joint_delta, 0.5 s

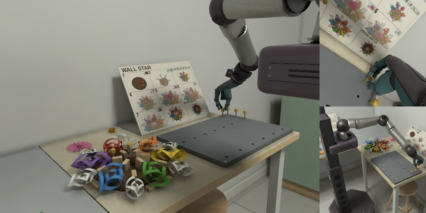R joints 17 90 -54 63 -64 -56 81, 594 -372 49, 0 0 -100, 100 0 0, 14, tips 15 32 124, 24 60 126, 6 63 125, -10 40 66, -22 39 60. Torso joints 836. Base. Camera -92 581 339, 74 -62 -24, -65 -76 -3

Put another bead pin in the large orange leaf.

R504509504492506506495486t501511497i499493498m500494498r500500498l501500498 B500500500
